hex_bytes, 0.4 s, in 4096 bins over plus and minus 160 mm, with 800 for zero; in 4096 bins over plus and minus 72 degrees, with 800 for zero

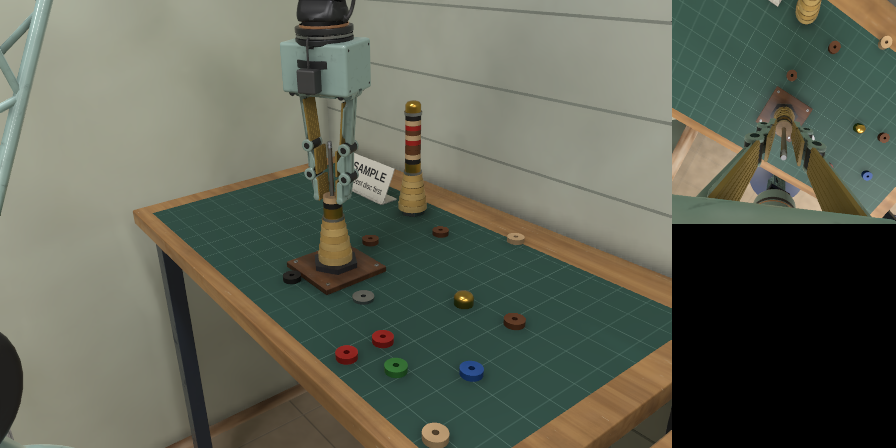R -24 382 978, 0 100 0, 86 0 -51, 30. Camera 1343, -2 42 91, 100 4 0

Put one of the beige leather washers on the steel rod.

7FF7FF800800800800B1D
